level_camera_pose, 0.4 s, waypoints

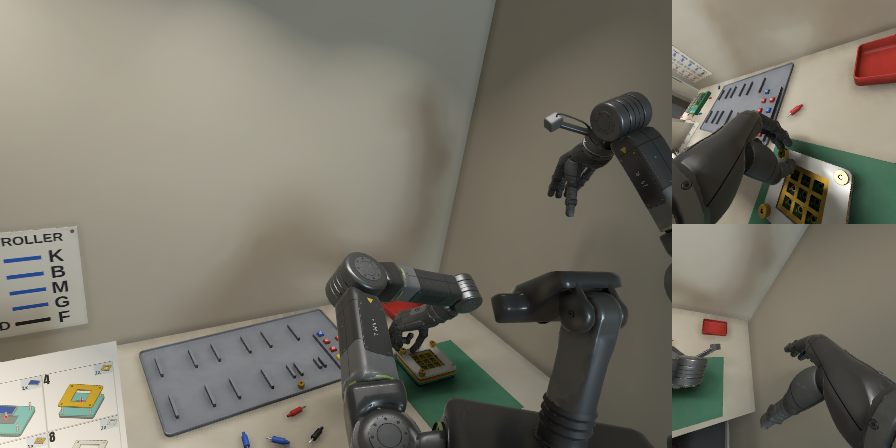R 500 306 946, 0 100 0, 14 0 99, 96, tips 15 -12 123, 21 106 124, 4 106 125, -13 107 122, -28 104 102. L 255 749 1011, 0 100 0, 94 0 -33, 20, tips 15 -30 124, 24 -63 125, 7 -66 126, -10 -40 66, -21 -39 59. Base. Camera 1599, 4 39 92, 99 -10 0
R625576486500600500514500599096t500500500i500500500m500500500r500500500l500500500 L564687503500600500594500467020t500500500i500500500m500500500r500500500l500500500 B500500500

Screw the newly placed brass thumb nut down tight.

L562687501500600500594500467018m499503498
